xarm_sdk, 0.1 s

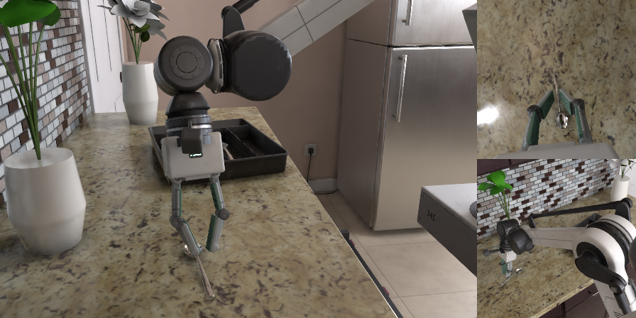R 700 213 55, -6 31 -95, 98 20 0, 13. Camera 704 749 370, -10 -94 -33, -99 11 -2
arm.set_servo_cartesian([700.1, 212.8, 54.5, 179.9, -18.2, 101.8])
arm.set_gripper_position(84)

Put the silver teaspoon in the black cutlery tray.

arm.set_servo_cartesian([700.9, 211.7, 29.5, 180.0, -18.2, 101.7])
arm.set_gripper_position(165)
